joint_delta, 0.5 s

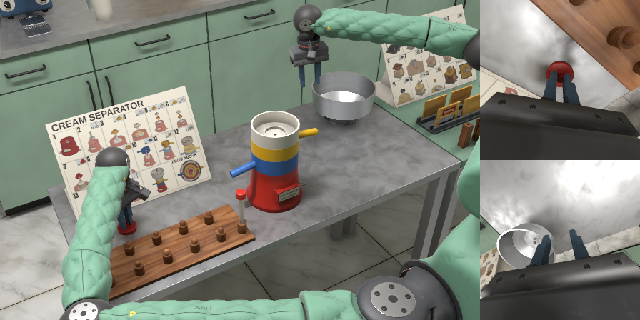R joints 111 29 -102 78 -74 97 -118, 902 -150 226, -2 -7 -100, 27 96 -8, 38. L joints 90 66 -89 93 -90 91 -129, 796 534 26, 0 0 -100, -41 91 0, 13. Torso joints 461. Base. Camera -320 736 1046, 71 -36 -60, -48 -88 -3

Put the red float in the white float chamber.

R452483480375453487389500 L500501500500500499500487 B500500500
